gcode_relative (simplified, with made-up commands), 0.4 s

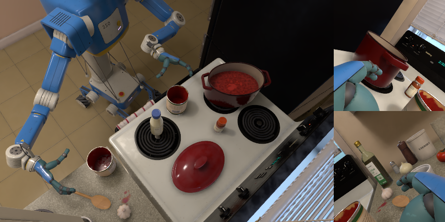R 480 -669 91, 62 76 -21, 78 -63 0, 96, tips 15 -34 109, 21 127 109, 4 127 111. L 573 -76 90, 64 -74 -22, -76 -65 0, 96, tips 15 33 108, 21 -127 109, 4 -128 111. Base. Camera 882 -647 1048, -23 38 -90, 83 56 2

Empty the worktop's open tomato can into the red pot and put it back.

M2
